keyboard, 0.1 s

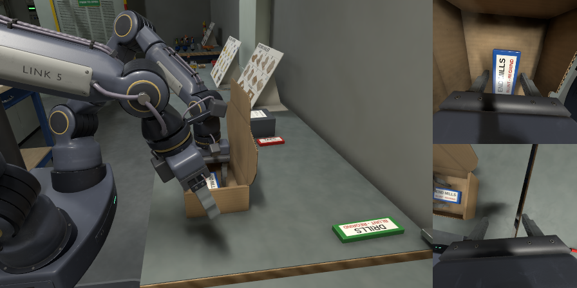R -34 309 422, 32 94 14, 40 0 -92, 75. L -35 444 676, -1 100 0, -99 -1 -14, 70. Base. Camera 462, -1 43 90, 100 3 0

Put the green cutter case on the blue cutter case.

R> d1 s1 L> r2
